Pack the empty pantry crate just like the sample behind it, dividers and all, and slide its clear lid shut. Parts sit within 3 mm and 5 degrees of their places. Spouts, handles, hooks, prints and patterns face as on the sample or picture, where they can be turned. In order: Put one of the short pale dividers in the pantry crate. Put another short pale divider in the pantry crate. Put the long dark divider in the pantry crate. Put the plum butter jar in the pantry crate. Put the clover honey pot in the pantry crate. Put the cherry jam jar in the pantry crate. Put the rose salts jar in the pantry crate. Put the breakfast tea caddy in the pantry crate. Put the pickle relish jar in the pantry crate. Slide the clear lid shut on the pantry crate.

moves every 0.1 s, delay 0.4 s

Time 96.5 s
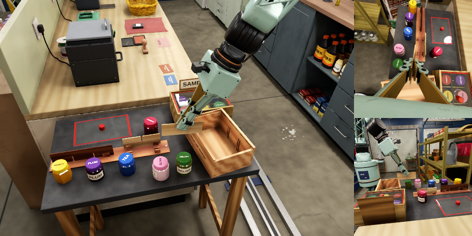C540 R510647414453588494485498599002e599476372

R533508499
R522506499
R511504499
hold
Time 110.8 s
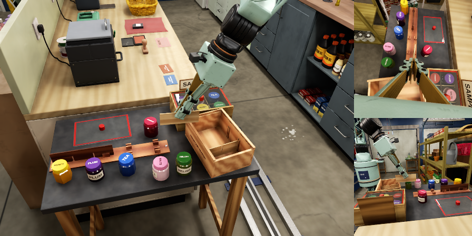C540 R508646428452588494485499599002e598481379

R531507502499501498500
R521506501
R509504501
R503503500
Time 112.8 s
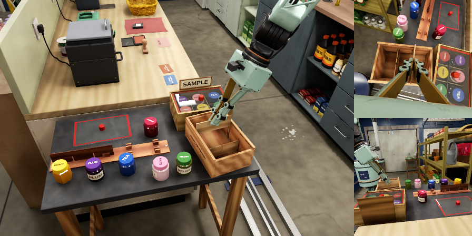C540 R536657431456589484465500594002e611483392

R500514500
R500518500
R500520500
R500520500
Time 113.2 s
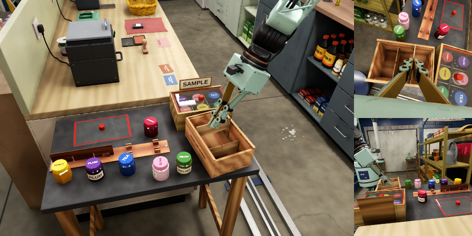C540 R536661431457588482463500593002e609486394

R500516500
R500512500
hold
R500502500
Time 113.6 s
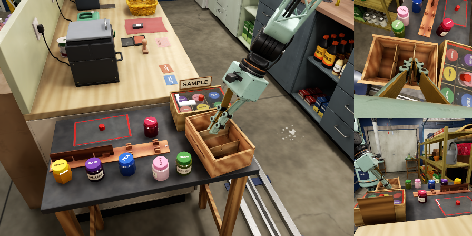C540 R536668431457588482463500593002e607490397

hold
hold
R500501500500500500510
R500501500500500500507
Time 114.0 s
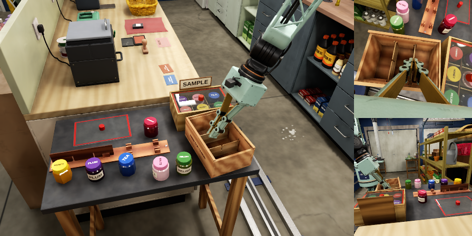C540 R536672431457588483463500593002e605494400

hold
R500500500
hold
hold
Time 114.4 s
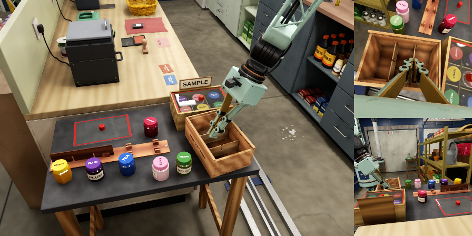C540 R536672431456588483463500593005e605494400

hold
hold
hold
R500489500
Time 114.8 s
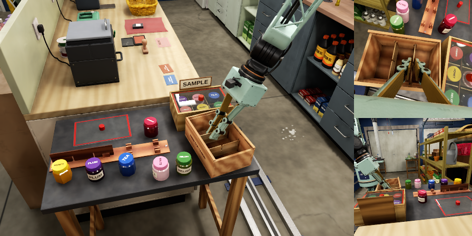C540 R536672431456588483463500593013e605494400

R500476500
R500461500
R497455500
R484458497
R469469494500502500503
R454488491
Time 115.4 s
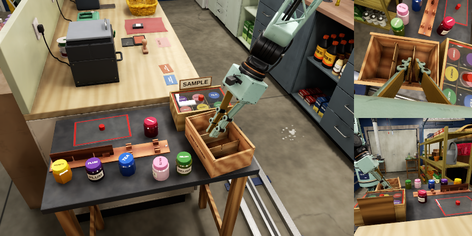C540 R536668431456588483463500593013e607491398

R447500489499502500500
R444507489499502500500
R444507489500502501500
R445505489501502502500
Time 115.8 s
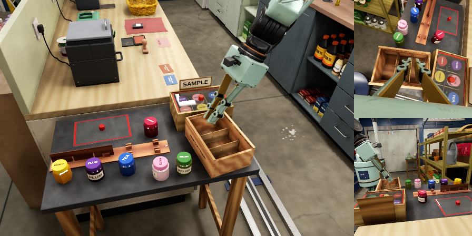C540 R532652430456588483464499593013e609481388

R445507489501503502500
R445507489500503502500
R444506489
R444506489500502502500
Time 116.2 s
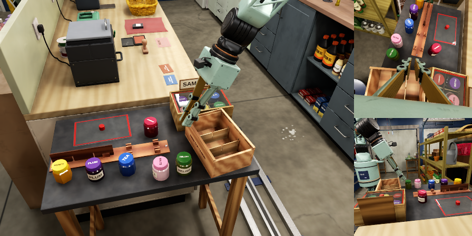C540 R508652425457589484466501594013e596486384

R444506489501503503500
R444507489501503503500
R444506489501503503500
R444507489
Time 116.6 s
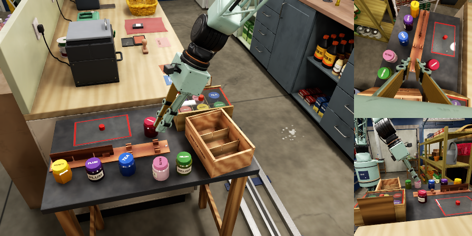C540 R485655421457589485469501595016e583494380

R444506489501502502500
R444507489500503502500
R444507489
R448506490501502503500
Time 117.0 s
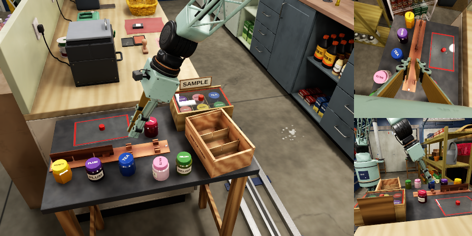C540 R463657416456589486472501596016e571504375

R454505491501502503500
R466504493
R477503496500502503500
R488502498
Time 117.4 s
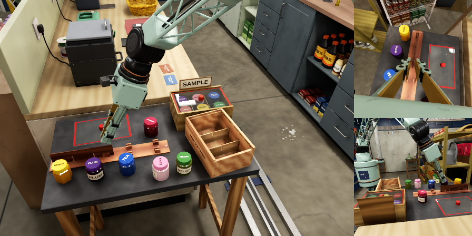C540 R440660412457589487475502597016e559517371

hold
hold
hold
R496508499
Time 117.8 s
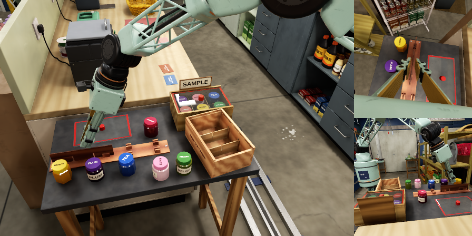C540 R425662409456589488477501597016e551526368

R493516499
R492521498
R494517499
R495514499501500501500
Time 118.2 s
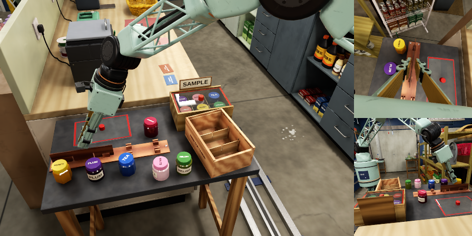C540 R424662409454588489477501597016e551526368

R496514499
R498508499
hold
R500500500
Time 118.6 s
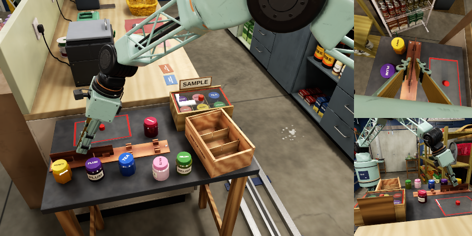C540 R422668408454588489477501597016e549533368

R500500500500500500484
hold
hold
hold
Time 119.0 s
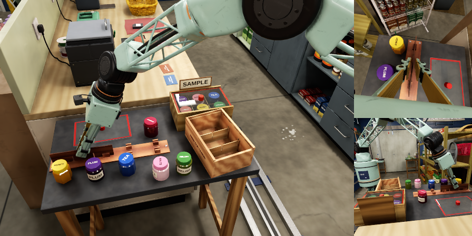C540 R421672408454588489477500597016e547535368

hold
hold
hold
hold
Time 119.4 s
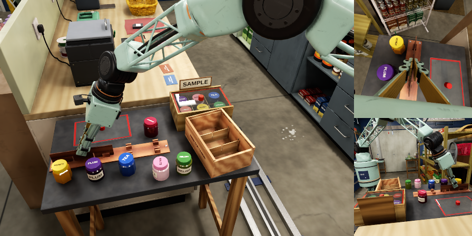C540 R421672408454588489477500597002e547535368

R500489500
R500477500500501500500
R505465501500506499500
R511465501500512497500
R525472502499516496500
R537481503499518495500
R546490505499519495500
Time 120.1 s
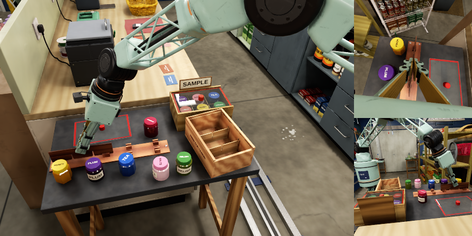C540 R421668408453588490478500598002e549532368

R550493505499519494500
R551494505499519493500
R551494504499519493500
R551494505499519493500
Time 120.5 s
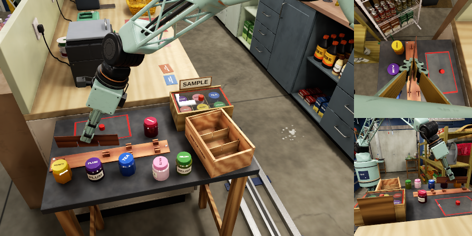C540 R430656409454589498499501600002e555516363

R551494505500519493500
R551494506499520493500
R551494505499520494500
R550494506500519496500
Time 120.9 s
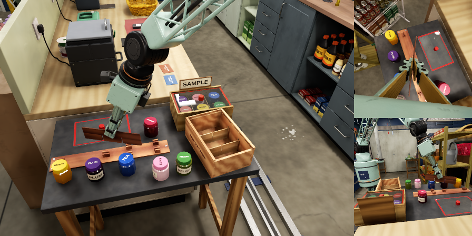C540 R450653411460591509526502597002e564500360

R547494505502518497500
R544495505502517498500
R541495504502516499500
R540496505502516499500
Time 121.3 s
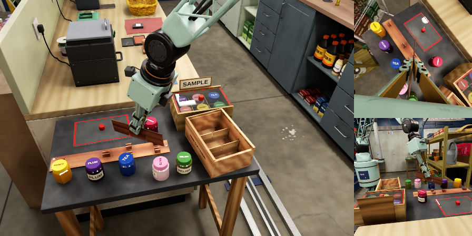C540 R468651413467593517548501587002e572489357

R538497504503515499500
R537497505503515500500
R538497505503515500500
R539499505502515500500
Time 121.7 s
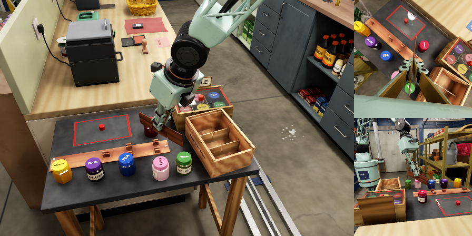C540 R487648415473593526568500573002e579480354

R539500504502515500500
R542502505503516500500
R544504505503517500500
R544504505503518500500
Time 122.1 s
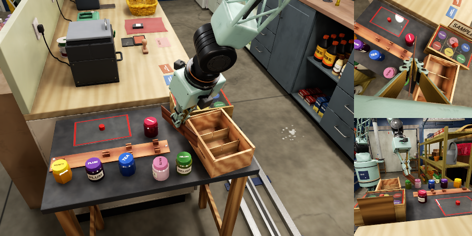C540 R505646417478591535583500555002e585474352

R543504505503517500500
R536504504502514499500
R527504503502510499500
R515502502501507499500
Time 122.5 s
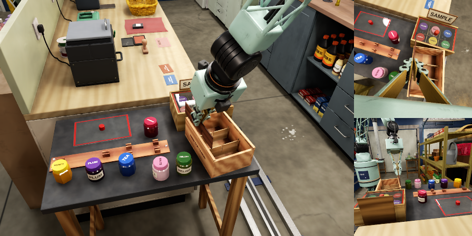C540 R520646419483590541592500538002e589471351

R506502501
hold
hold
R500501500
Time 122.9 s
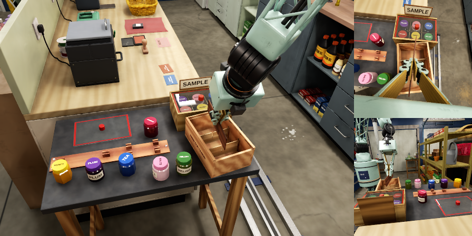C540 R535647420490588546598501518002e592469351

R500508500
R500515500
R499517500501500500500
R500513499501499500500
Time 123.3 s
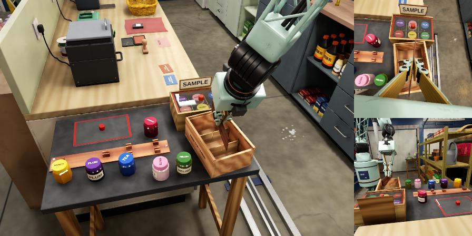C540 R538648421493588547599500514002e591469351

R500508499500497500500
R500507500500494500500
R501506501500490500500
R501506501500487501500
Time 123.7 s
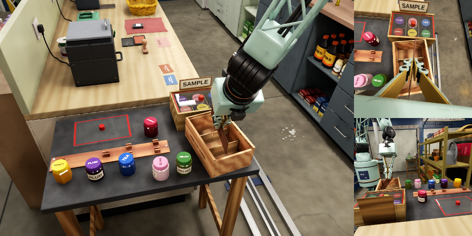C540 R538653421493588547599500514002e588472353

R501506500499487501500
R501506499499489500500
R500507499499493500500
R500507500500497500500
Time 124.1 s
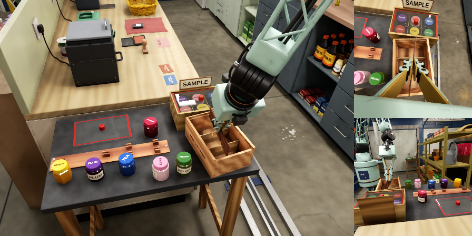C540 R538656421490587547598499522002e587474355

R500509501
R500511501
R500514500
R500518500
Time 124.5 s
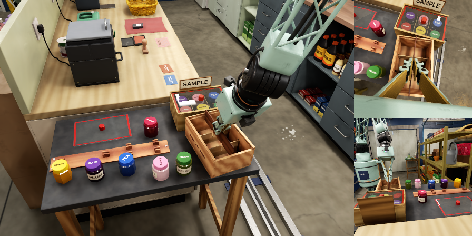C540 R538658420482588545593500537002e589474358

R500519500
R500519500
R501515500
R500511500
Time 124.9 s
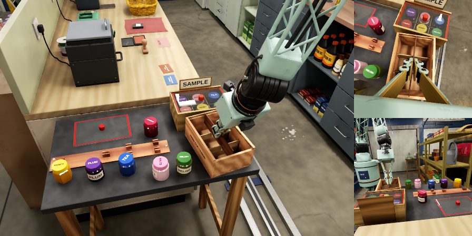C540 R538663421482588545593500537002e586478360

R500506500
hold
hold
R500500500500499500510
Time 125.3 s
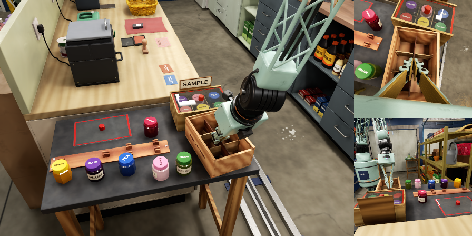C540 R538671421482588545593500537002e582483363

R500500500500499500507
hold
hold
hold
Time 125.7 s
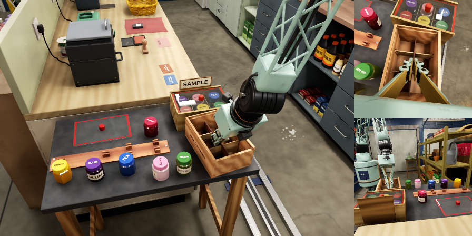C540 R538672421482588545593500537002e581485364

hold
R500489500
R500476500
R500460499
R497454499500499500500
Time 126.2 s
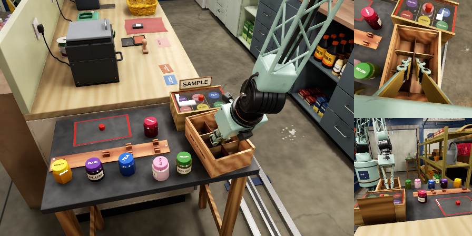C540 R538672421482588544592500538013e581485364

R484458495499494499500
R469469490498490498540
R455486485498489498540
R448498483499490499540
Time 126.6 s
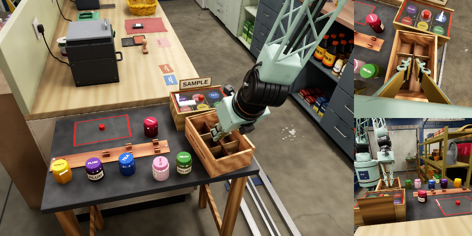C540 R538663421482588545592500538013e586478360

R445504482499490499540
R444504482499489500539
R446501483499489500500
R447502484498490500500
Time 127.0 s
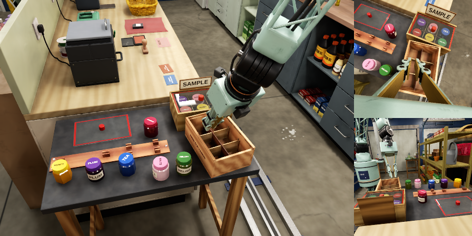C540 R530650418479589541589499547013e591470353

R447501485498490500500
R449502485499490501500
R447503484499489501500
R447503483499489501500
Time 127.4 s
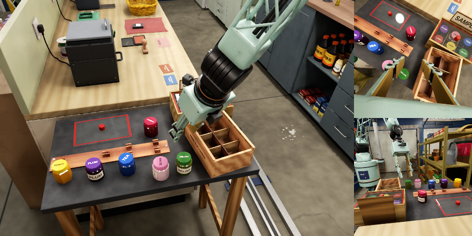C540 R506652409475590536580498560067e581476349

R445503484498489501500
R446504483498490500500
R446504484499490501500
R447506482499489501500
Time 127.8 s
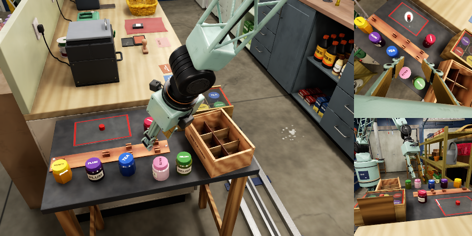C540 R487653403473591532573498569067e573482346

R450505484499489501500
R454506485499491501500
R464504488499493501500
R475503492499495502500
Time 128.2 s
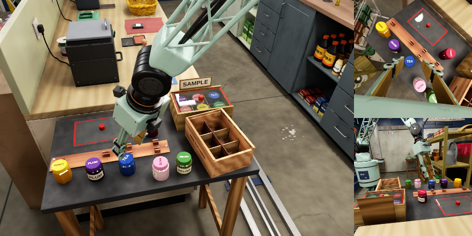C540 R464654396471592525562498578067e563492343

R487502497
R496501499500498502500
hold
R501500501
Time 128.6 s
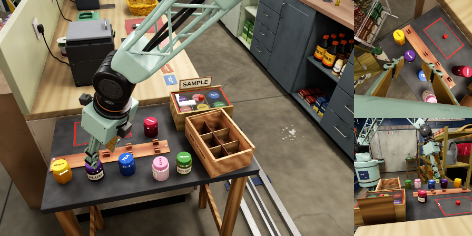C540 R443656388469593519550499587067e554502341

hold
hold
R499507501
R497514502
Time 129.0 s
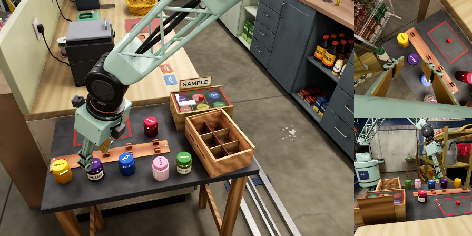C540 R439657387468593518547500588067e553503341

R496519503500501500500
R497516503
R498513501
R499511501
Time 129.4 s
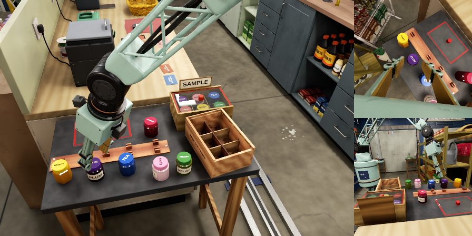C540 R439657387467593518547500588067e553504341

R499507500
hold
hold
R500500500500500500474
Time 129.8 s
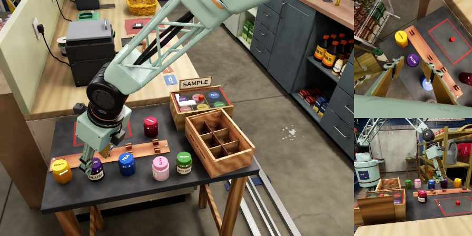C540 R438664388467593518548500588067e550509342

hold
hold
hold
hold
hold
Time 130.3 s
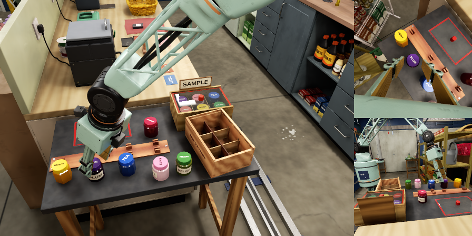C540 R438666388467593518548500588067e549510343

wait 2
R500489500500502500500
R501476500500504500500
R502461500500509500500
R505456502500514500500
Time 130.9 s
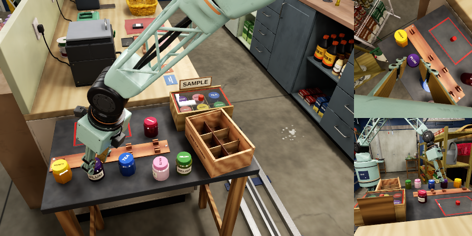C540 R438666388467593518548500588047e549510343

R516461508500517499500
R529469515500518499500
R540481521500519500500
R546487523500519500500
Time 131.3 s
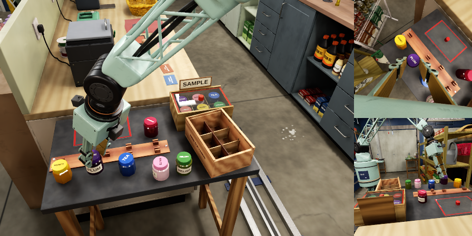C540 R438655389468593521556501583047e552505341

R549490524500518499500
R549490525500518498500
R549490525500518498500
R549490525500519497500
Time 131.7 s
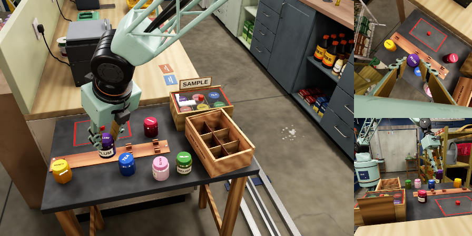C540 R448644394473593527573501568047e559494339

R550490525501519498500
R550490524500519498500
R550490524500518498500
R549491525500518498500
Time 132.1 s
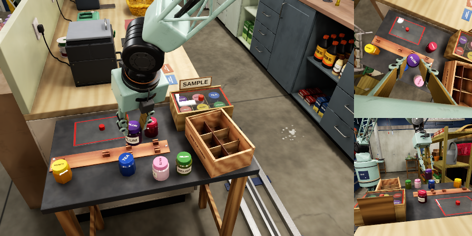C540 R471640405481593533589502545047e568485342

R549492525500519498500
R550493525500519498500
R550497525500519498500
R550501525501519498500
